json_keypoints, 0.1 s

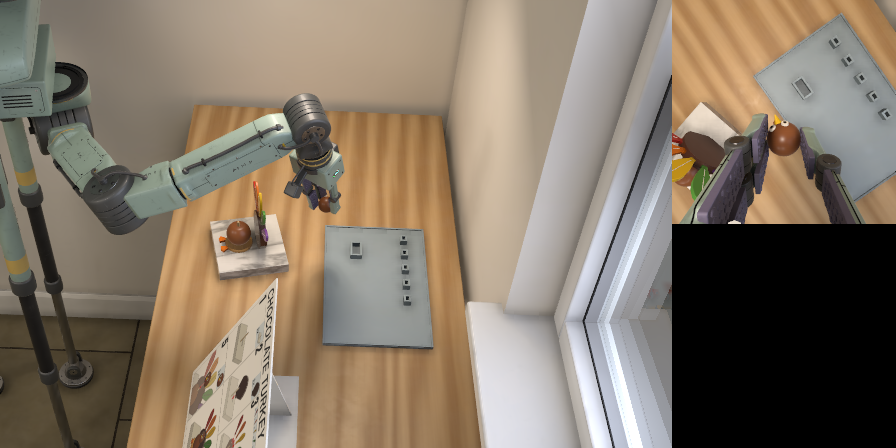R 727 -283 180, 21 20 -96, 70 -72 0, 29. Base. Camera 467 -1567 1377, 16 70 -69, 98 -17 5
{"arm": {"points": [701.8, -307.2, 295.2, 709.5, -265.3, 180.4, 743.7, -300.4, 180.3]}, "base": [0.0, 0.0, 0.000]}

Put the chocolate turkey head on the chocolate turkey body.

{"arm": {"points": [693.6, -305.4, 299.2, 695.4, -263.8, 184.4, 732.2, -290.3, 184.3]}}
